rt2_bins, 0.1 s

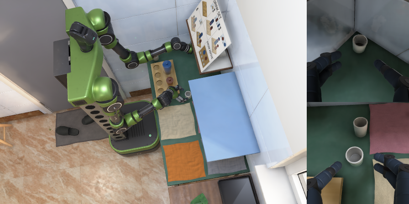R 498 -54 82, 66 6 -75, 9 -100 1, 63, tips 0 -41 145, 12 39 147, -12 39 147. L 685 298 93, 59 39 -71, 55 -84 0, 64, tips 0 41 145, 12 -40 146, -12 -40 146. Base. Camera 382 -832 1825, -6 40 -91, 98 -16 -13

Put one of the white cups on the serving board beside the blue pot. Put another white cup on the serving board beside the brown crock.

0 133 129 122 128 128 128 127 128 128 128 128 128 128 128 128 128 137 134 120 128 128 128 125 128 128 128 128 128 128 128 128 128 128 128 128
